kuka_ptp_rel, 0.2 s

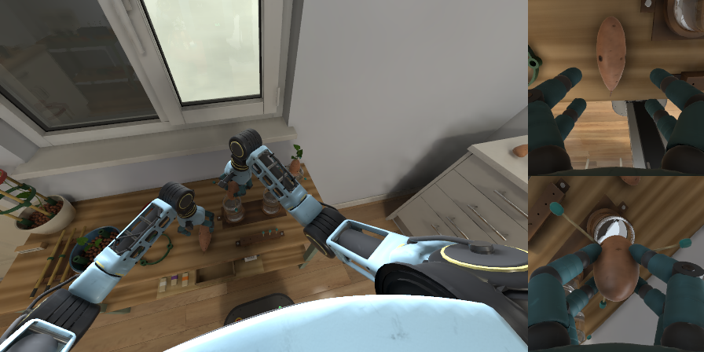R joints 33 -1 -29 88 24 -103 -7, 509 -15 241, 10 25 -96, 72 65 24, 24, tips 19 -21 131, 19 19 130, -19 21 130, -19 -21 130. L joints 30 28 -49 94 39 -93 129, 446 142 128, 1 -1 -100, -10 -100 0, 66, tips 18 41 131, 19 -41 131, -19 -41 131, -19 41 131. Torso joints 833. Base. Camera 128 -19 766, 60 -17 -78, -27 -96 0

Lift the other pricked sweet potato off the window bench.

R: PTP_REL {A1 6.18, A2 -5.15, A3 -3.61, A4 -16.51, A5 -2.94, A6 2.66, A7 0.62}
R: GRIP(9.0)
R: SET_index({index_x 1.0, index_y 0.0, index_z 0.0})
L: PTP_REL {A1 -0.91, A2 -0.47, A3 -0.42, A4 -2.31, A5 -0.97, A6 2.45, A7 -0.89}
L: GRIP(65.5)
